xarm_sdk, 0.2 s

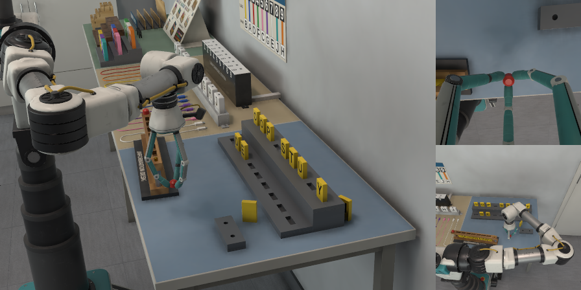R 336 -321 100, 1 -1 -100, -56 -83 0, 15, tips 0 -13 199, 12 7 200, -12 7 200. Base. Camera 140 -1666 813, 21 89 -42, 97 -25 -6
arm.set_servo_cartesian([335.7, -321.5, 99.5, 179.8, -0.5, -34.3])
arm.set_gripper_position(72)
arm.move_thumb(0.0, -13.3, 199.1)
arm.move_index(12.3, 6.8, 199.5)
arm.move_middle(-12.1, 7.1, 199.6)
base.move(0.0, 0.0, 0.0)

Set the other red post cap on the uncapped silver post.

arm.set_servo_cartesian([322.0, -250.0, 130.3, 179.8, -0.2, -34.3])
arm.set_gripper_position(1)
arm.move_thumb(0.0, -7.3, 197.2)
arm.move_index(3.6, 2.9, 196.8)
arm.move_middle(-2.1, 0.5, 195.8)
base.move(-0.1, -0.1, 0.0)
